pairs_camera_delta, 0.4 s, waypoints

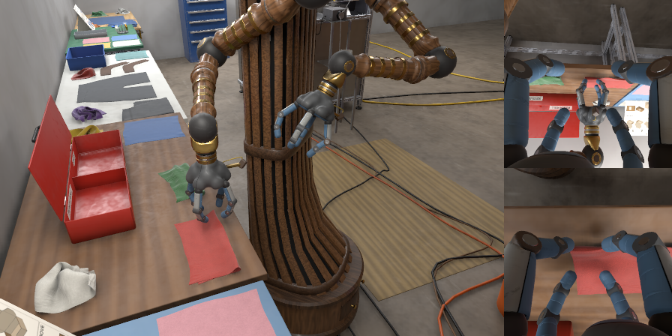R -126 132 1176, 3 86 50, -43 47 -77, 64, tips 0 -42 179, 42 0 178, 0 42 179, -41 0 178. L 139 -83 1214, -49 84 21, 83 53 -16, 100, tips 0 60 179, 60 0 179, 0 -59 179, -59 0 179. Base. Camera 1599, -3 -86 -51

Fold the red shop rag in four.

R: position x=+0 y=+15 z=+9 rotation rx=+0.1 ry=-0.2 rz=+0.1 grip=-1 thumb thumb_x=+0 thumb_y=+0 thumb_z=+0 index index_x=+0 index_y=+0 index_z=+0 middle middle_x=+0 middle_y=+0 middle_z=+0 ring ring_x=+0 ring_y=+0 ring_z=+0 | L: position x=+0 y=+0 z=+0 rotation rx=+0.0 ry=+0.0 rz=+0.1 grip=+1 thumb thumb_x=+0 thumb_y=+0 thumb_z=+0 index index_x=+0 index_y=+0 index_z=+0 middle middle_x=+0 middle_y=+0 middle_z=+0 ring ring_x=+0 ring_y=+0 ring_z=+0 | base forward=+0 left=+0 turn_left=+0.0
